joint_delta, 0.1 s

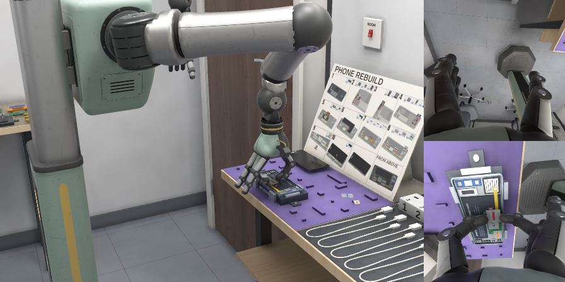R joints 97 37 -123 118 -62 -8 -12, 423 -180 35, 0 0 -100, -100 1 0, 18, tips 0 -20 129, 23 93 136, 0 16 131, -23 92 138. L joints 149 67 -137 133 -84 21 -122, 379 349 254, 0 0 -100, 0 -100 0, 126, tips 0 76 145, 23 -74 147, 0 -74 147, -23 -74 147. Torso joints 707. Base. Camera -225 -1324 632, 36 87 -34, 92 -40 -4

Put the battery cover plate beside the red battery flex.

R497499499497501499499485t500501499i500501499m500498499r500504496 B500500500
